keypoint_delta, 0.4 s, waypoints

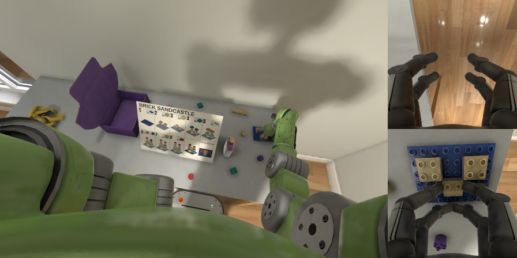R 425 856 385, 3 100 6, 99 -2 -12, 24, tips 18 -19 146, 18 21 146, -18 5 140, -18 -5 140. L -495 660 30, 0 100 0, -17 0 -98, 46, tips 18 31 147, 18 -31 147, -18 -31 147, -18 31 147. Base. Camera 881, 0 89 46, 100 0 0

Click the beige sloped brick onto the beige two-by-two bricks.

R499513497513499497483500500t501533483i500454473m500474483r500526483 L501500501498499495500499504t500500500i500500500m500500500r500500500 B500500500
